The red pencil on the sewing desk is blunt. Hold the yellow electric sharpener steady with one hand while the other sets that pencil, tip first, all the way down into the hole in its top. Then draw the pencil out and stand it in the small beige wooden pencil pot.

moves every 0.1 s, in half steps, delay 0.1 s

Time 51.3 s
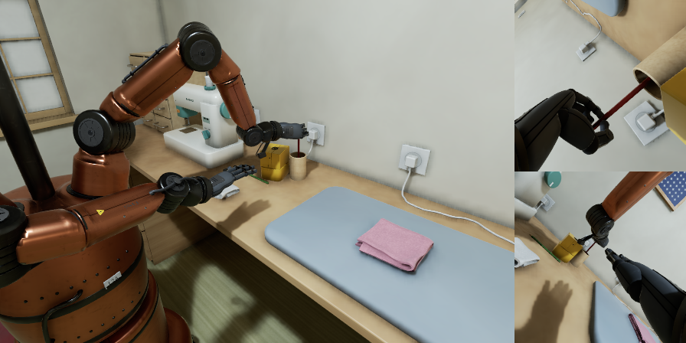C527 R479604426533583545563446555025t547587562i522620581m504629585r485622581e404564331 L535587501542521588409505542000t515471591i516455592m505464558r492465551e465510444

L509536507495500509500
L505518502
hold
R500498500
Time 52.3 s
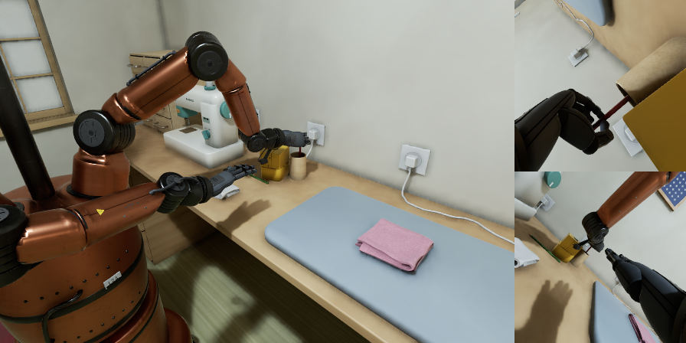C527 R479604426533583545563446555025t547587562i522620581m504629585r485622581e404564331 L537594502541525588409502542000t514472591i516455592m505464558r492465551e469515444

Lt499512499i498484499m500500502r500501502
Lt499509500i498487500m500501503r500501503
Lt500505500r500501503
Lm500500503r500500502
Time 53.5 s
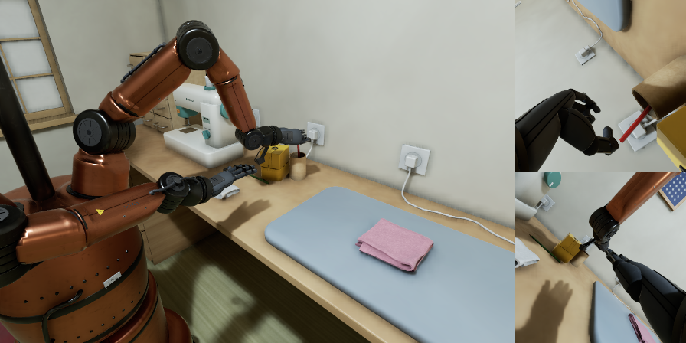C527 R479604426533583545563446555025t547587562i522620581m504629585r485622581e404564331 L533589494535531588407508535018t514482591i514439592m505463562r492466555e464507441

L487472484473474492500
L486472488473476492500
L487474490473476492500
L486474493475474491500
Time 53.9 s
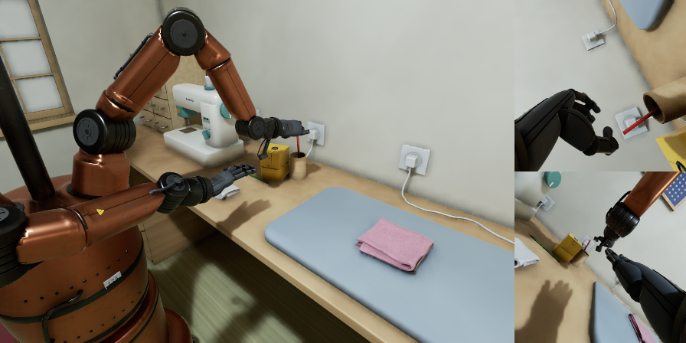C527 R479604426533583545563446555025t547587562i522620581m504629585r485622581e404564331 L529584491521547586403519514018t514482591i514439592m505463562r492466555e457500440

L485476496475474491500
L486480497475476491500
L491488499485486496500
L497496499495496498500
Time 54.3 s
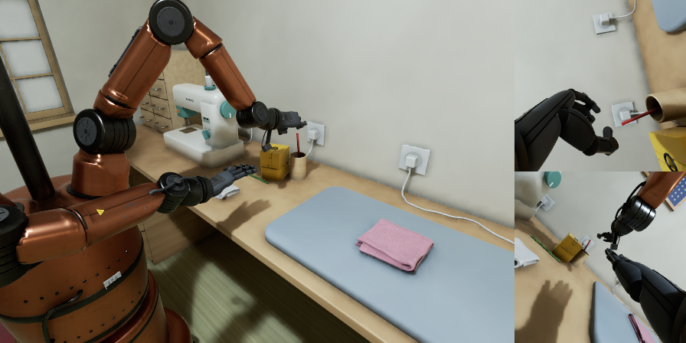C527 R479604426533583545563446555025t547587562i522620581m504629585r485622581e404564331 L526579490510562578404526491018t514482591i514439592m505463562r492466555e451495441

hold
L499498503
hold
Lt500504504i499494503m500499504r500500501
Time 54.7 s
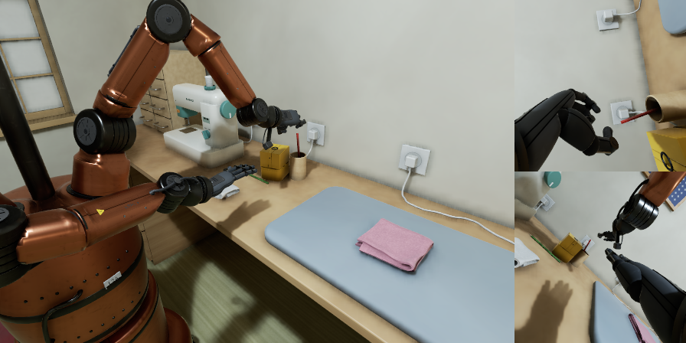C527 R479604426533583545563446555025t547587562i522620581m504629585r485622581e404564331 L526579490509564576404526489018t514482591i514439592m505463562r492466555e451494441

Lt500516511i500478506m499490521r499499513
Lt500532509i502461502m498461534r498479536
Lt499541497i504462496m498434525r497447539
Lt498533489i504475493m499436507r499425517
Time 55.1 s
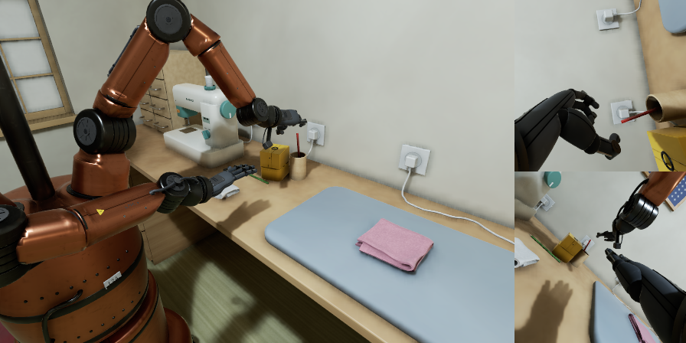C527 R479604426533583545563446555025t547587562i522620581m504629585r485622581e404564331 L525579490509564577404526489049t514497601i513418598m504453584r491465571e451494441

Lt498519489i503487494
Lt499507494
Lt500503496r500491495
L498498501498498501500t500498501i500505504m500505504r500504504
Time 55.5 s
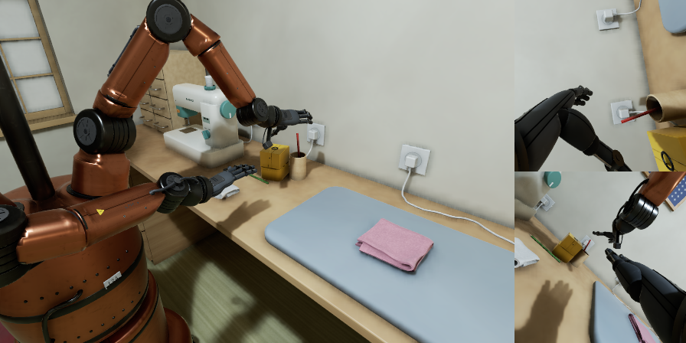C527 R479604426533583545563446555025t547587562i522620581m504629585r485622581e404564331 L525579490509564577404526489081t512530591i518391590m503390592r490392590e451494441

L492494501488488497500t500496503r500504504
L486488504477480492500t500496504i500505504m500506504r500505504
L483488507475476491500t500496503i500504503m500504503r500503502
L482492510473474492500
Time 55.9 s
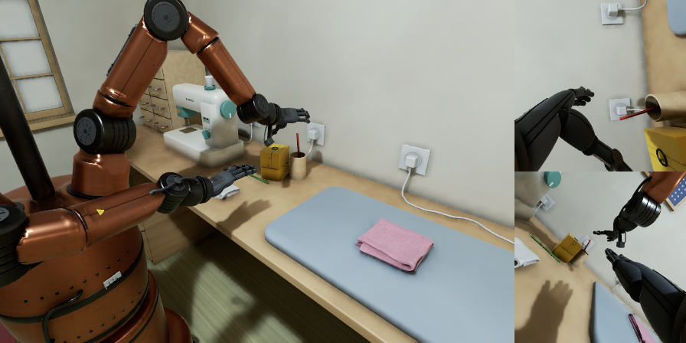C527 R479604426533583545563446555025t547587562i522620581m504629585r485622581e404564331 L524578490505570571406527479081t512528592i517395594m503395596r490395593e449493442

L482498510473474492500t500498502
L482498514473474492500t500499501
L483504516475476491500t500497501i500503501m500502500
L484506518475474491500t500499500i501500500m500500499
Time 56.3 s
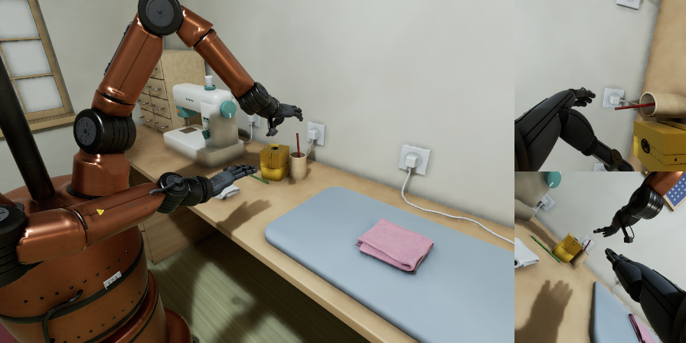C527 R479604426533583545563446555025t547587562i522620581m504629585r485622581e404564331 L520577492497583556414527457081t513525595i517398596m503398598r490396594e445491445

L485510520473474492500i500499500m500499500
L485514520473476492500
L483518522473476492500
L488520523475476491500
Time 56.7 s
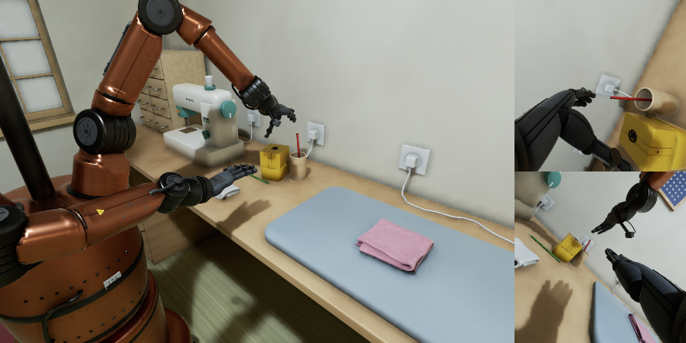C527 R479604426533583545563446555025t547587562i522620581m504629585r485622581e404564331 L516580495494592538426521436081t513523595i518398596m503397597r490397594e445490447

L489524524474474489500
L491526524472474490500
L494526522473476492500
L496526521475476491500
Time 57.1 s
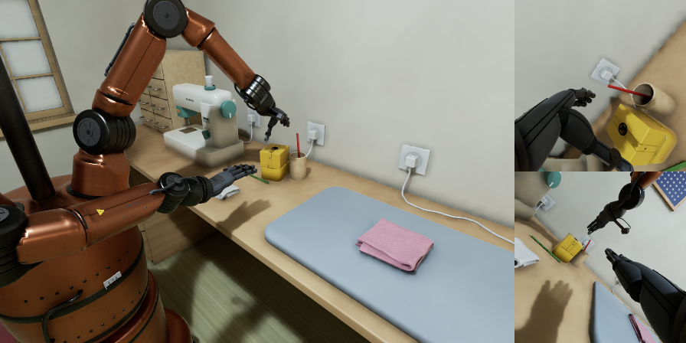C527 R479604426533583545563446555025t547587562i522620581m504629585r485622581e404564331 L514586500496598517441511420081t513523595i517398596m503397598r490397594e446492449

L500526520480480493500
L501522517485486496500
L499514509490492498500
hold
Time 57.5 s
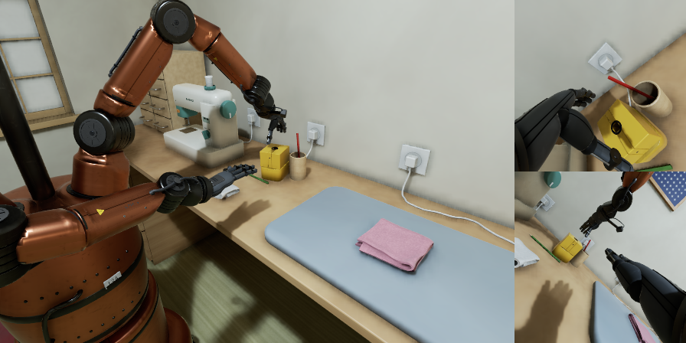C527 R479604427533583545563446555025t547587562i522620581m504629585r485622581e404564331 L514591503499600501453501412081t513523595i517398596m503397598r490397594e449495453

hold
L500498500
L500502500
L498524501
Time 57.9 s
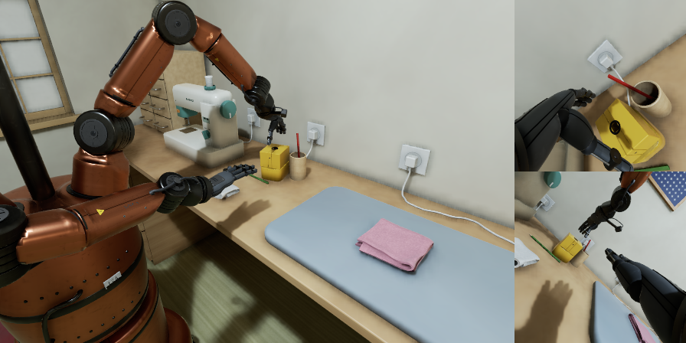C527 R479604426533583545563446555025t547587562i522620581m504629585r485622581e404564331 L514592504500600500454500411081t513523595i517398596m503397598r490397594e450496453

L498548501
L498552501
L498544501
L500538500
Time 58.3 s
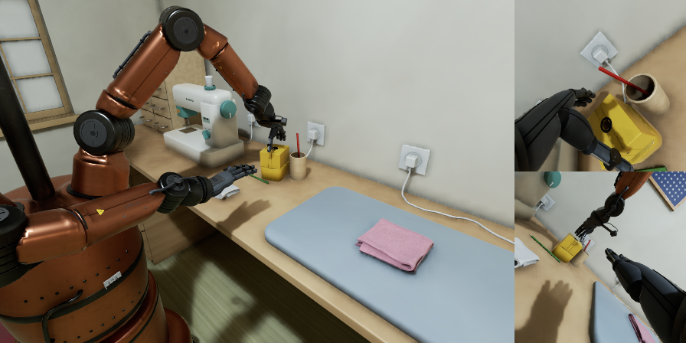C527 R479604426533583545563446555025t547587562i522620581m504629585r485622581e404564331 L513600504500600500455499411081t513523595i517398596m503397598r490397594e455500452

L500532500
L500518500
hold
hold
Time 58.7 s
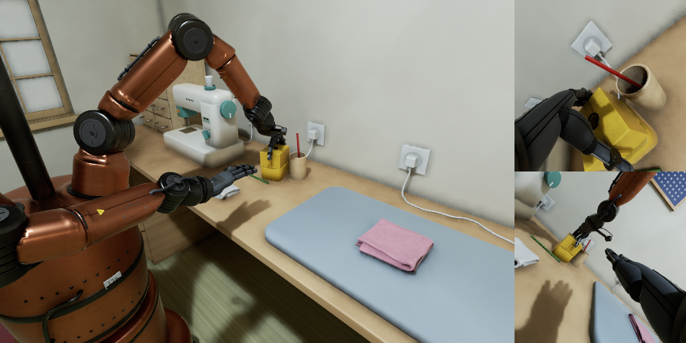C527 R479604426533583545563446555025t547587562i522620581m504629585r485622581e404564331 L513607504500600500454499411081t513523595i517398596m503397598r490397594e459504450

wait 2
Lt500498502i500506504m500506504r500505504
hold
Lt500498502i500507504m500506504r500505504
Lt500498501i500502500m500506503r500506504
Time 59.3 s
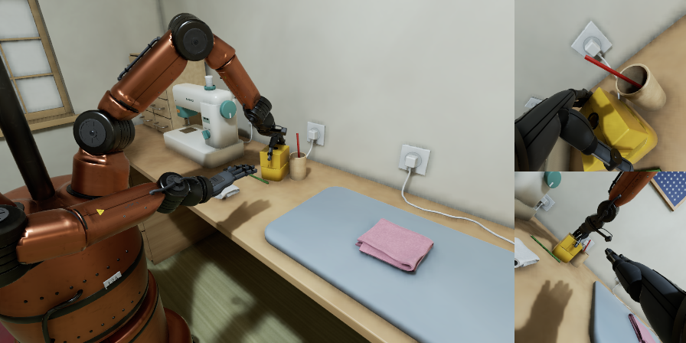C527 R479604426533583545563446555025t547587562i522620581m504629585r485622581e404564331 L513607504500600500454500411081t513522597i517401599m503401600r490400597e459504449

Lt500498501i500501500m500506503r500507503
Lt500496502m500506503r500507503
Lt500496502i500498499m500505502r500506502
Lt500496502m500505501r499500500
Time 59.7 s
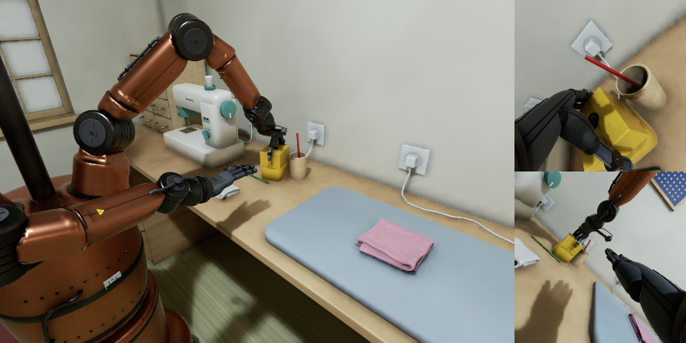C527 R479604427533583545563446555025t547587562i522620581m504629585r485622581e404564331 L513607504500600500454500411081t513519599i518403599m503408604r490407600e459504450

Lt500496502m501500500r500499500
Lt500496502m500499500
Lm500501500
Lt500494502i500503502m500504501r500503501
Lt501487503i500508503m500507501r500505501
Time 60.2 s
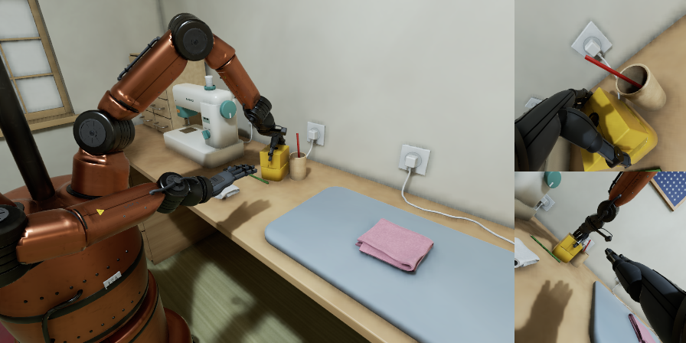C527 R479604426533583545563446555025t547587562i522620581m504629585r485622581e404564331 L513607504500600500454500411081t512514601i518401598m503408605r490406600e459504449

Lt501480504i500510504m500509501r500506502
L500498500m500509501r500504501
L500496500i500507502m500510501
L498494510r500504501
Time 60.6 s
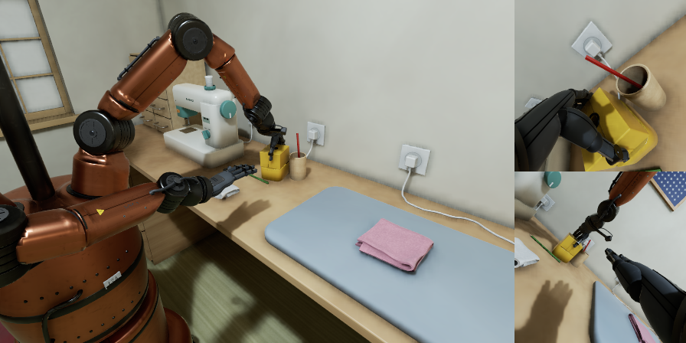C527 R479604426533583545563446555025t547587562i522620581m504629585r485622581e404564331 L513606504500600500454499411081t513509602i518406600m503409605r490408601e459504450

L493492525502498499500m500511501
L490492543502496499500t498485502i500505502
L491492554500494500500
L497492558500494500500t496485502m501510501
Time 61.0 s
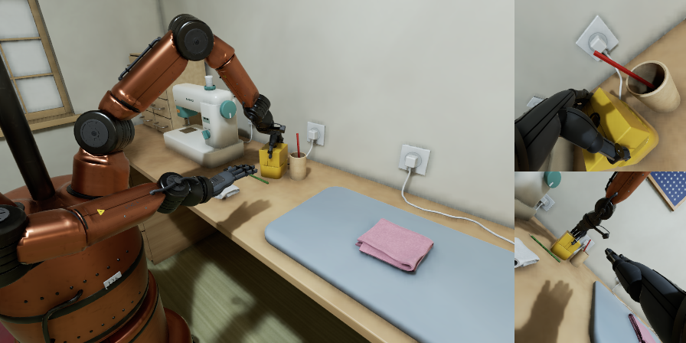C527 R479604426532583545563446555025t547587562i522620581m504629585r485622581e404564331 L512606510500600500456500410081t515508603i517407600m503410605r489409601e459504452

L501494558500496500500
L507494558499496498500
L512494558501494497500
L517494556502494499500
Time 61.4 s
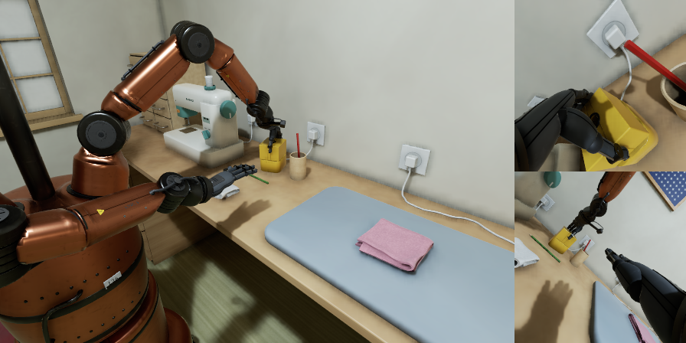C527 R479604427533583545563446555025t547587562i522620581m504629585r485622581e404564331 L512606523500600499460499409081t513508603i517406600m503410605r489409601e457507463

L523494553
L527494552500496500500t496487502m501511501
L530494550
L530494544500496500500
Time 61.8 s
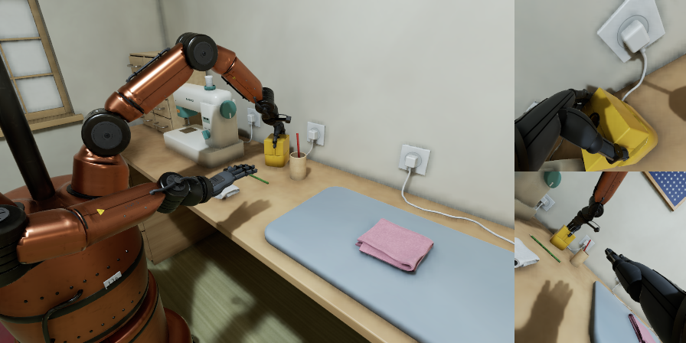C527 R479604427533583545563446555025t547587562i522620581m504629585r485622581e404564331 L517606534499600500463499407081t513508603i517406600m503409605r489408601e457514472

L526494535502496499500
L518496521e509524507
L508500509e508514499
L501502502
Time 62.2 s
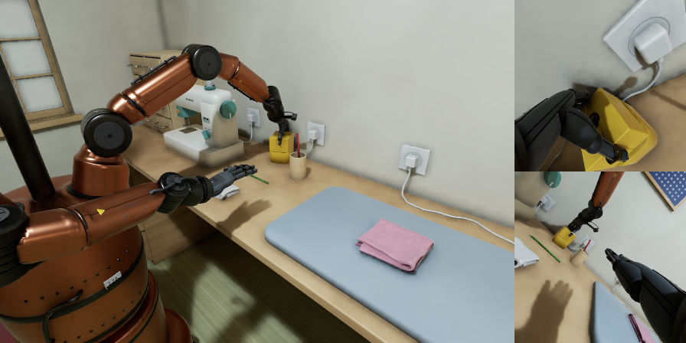C527 R479604427533583545563446555025t547587562i522620581m504629585r485622581e404564331 L522606541499600500465500406081t512509603i517406600m503409605r490408601e459521477

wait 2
Lt499490502i500505502m500509502
Lt500497501i500502501m500503501r500502501
Lt500501499i500500499m500499499r500499500
Lt500503498i500498498m500498498r500497498
Lm500498498
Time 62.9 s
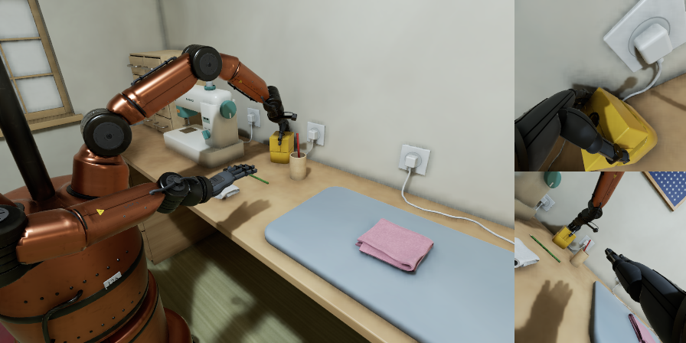C527 R479604426533583545563446555025t547587562i522620581m504629585r485622581e404564331 L522606541500600500464500407081t512510602i518404599m503407604r489406600e459522476

Li500498499
L500494500i500501501
L500470500t500504499i500502502m500496498r500498499
L500440500t500505498
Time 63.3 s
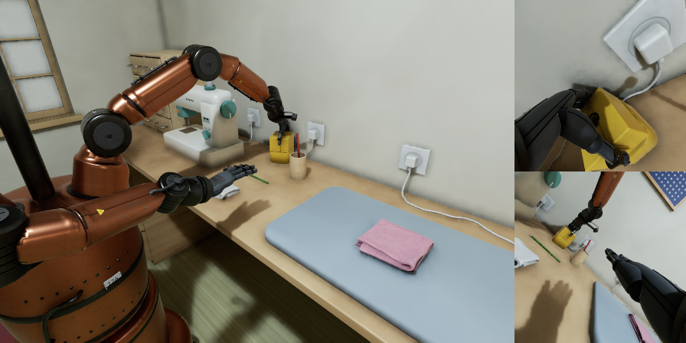C527 R479604427533583545563446555025t547587562i522620581m504629585r485622581e404564331 L522606541499600500464500407081t512512601i518403598m503405603r489404598e459522476

L496428495t500505498i500500501
L490432487
L475442467i500499500
L462452447
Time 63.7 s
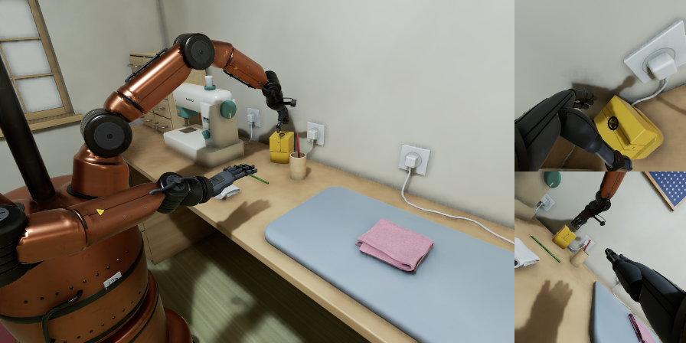C527 R479604427533583545563446555025t547587562i522620581m504629585r485622581e404564331 L521591539500600500465500406081t512518599i518404600m503402601r489403598e455514475

L451460436
L449462431
L448464429
L446464430
